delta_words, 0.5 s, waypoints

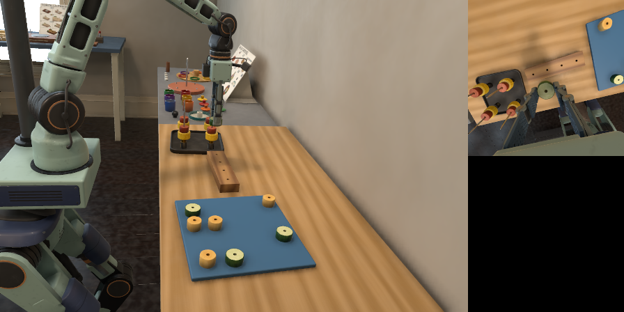R -22 390 1139, 1 100 -1, 19 -1 -98, 39. Base. Camera 578, 4 42 91, 100 -9 0

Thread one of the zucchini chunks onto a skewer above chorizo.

R left 91 up 23 away 169 cw 1 close 6 B500500500
